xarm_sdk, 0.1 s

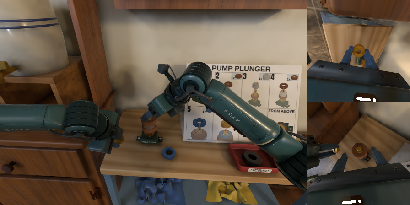R 513 30 146, 40 48 -78, 77 -64 0, 72. L 459 148 72, 52 -10 -85, 84 -11 53, 35. Base. Camera 118 5 443, 84 5 -54, 6 -100 0
right.set_servo_cartesian([512.6, 29.7, 145.8, -180.0, -38.9, 50.3])
right.set_gripper_position(558)
left.set_servo_cartesian([458.8, 148.0, 72.0, 147.9, 1.6, 81.4])
left.set_gripper_position(269)
base.move(0.0, 0.0, 0.0)

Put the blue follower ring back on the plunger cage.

right.set_servo_cartesian([485.4, -2.3, 125.6, -180.1, -41.1, 52.3])
left.set_servo_cartesian([458.9, 147.9, 72.3, 147.9, 1.5, 81.4])
left.set_gripper_position(0)
base.move(-0.1, -0.1, 0.0)
